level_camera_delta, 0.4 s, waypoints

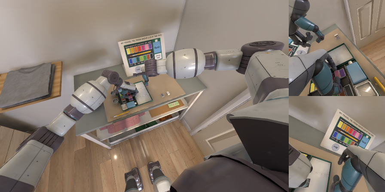R 7 621 563, 1 100 0, -13 0 99, 26, tips 24 26 133, 25 90 135, 9 55 92. L -114 706 464, -8 99 -12, -89 -12 -44, 12, tips 24 -35 134, 26 -79 136, 9 -55 84. Camera 733, 0 83 55, 100 0 0

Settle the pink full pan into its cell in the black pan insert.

R500500500500500500501t501500500i500500500m500500500 L499506500490502482488t500497499i500503499m500500500
